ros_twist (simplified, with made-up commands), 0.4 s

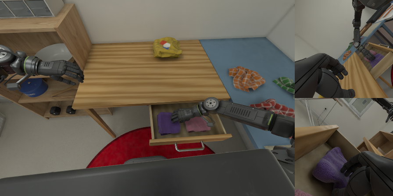R 341 -202 712, 1 24 -97, 3 97 24, 36, tips 13 15 105, 17 64 105, 3 63 105, -10 64 102, -23 66 92. L 451 245 982, 8 -43 -90, 5 90 -43, 31, tips 13 -18 104, 18 -61 105, 3 -61 105, -11 -61 102, -23 -63 91. Base. Head -6 57. Camera 122 -7 1333, 54 -5 -84, -10 -100 0

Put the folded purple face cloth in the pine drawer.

right_twist: {linear: {x: -0.001, y: -0.005, z: 0.018}, angular: {x: 0.00, y: 0.00, z: 0.00}}
right_gripper: {position: 0.036}
right_thumb: {thumb_x: 0.000, thumb_y: 0.000, thumb_z: 0.000}
right_index: {index_x: 0.000, index_y: 0.000, index_z: 0.000}
right_middle: {middle_x: 0.000, middle_y: 0.000, middle_z: 0.000}
right_ring: {ring_x: 0.000, ring_y: 0.000, ring_z: 0.000}
right_little: {little_x: 0.000, little_y: 0.000, little_z: 0.000}
left_twist: {linear: {x: 0.000, y: 0.000, z: 0.000}, angular: {x: 0.00, y: 0.00, z: 0.00}}
left_gripper: {position: 0.030}
left_thumb: {thumb_x: 0.000, thumb_y: 0.000, thumb_z: 0.000}
left_index: {index_x: 0.000, index_y: 0.000, index_z: 0.000}
left_middle: {middle_x: 0.000, middle_y: 0.000, middle_z: 0.000}
left_ring: {ring_x: 0.000, ring_y: 0.000, ring_z: 0.000}
left_little: {little_x: 0.000, little_y: 0.000, little_z: 0.000}
cmd_vel: {linear: {x: 0.000, y: 0.000}, angular: {z: 0.000}}
head: {pan: 0.00, tilt: 0.00}
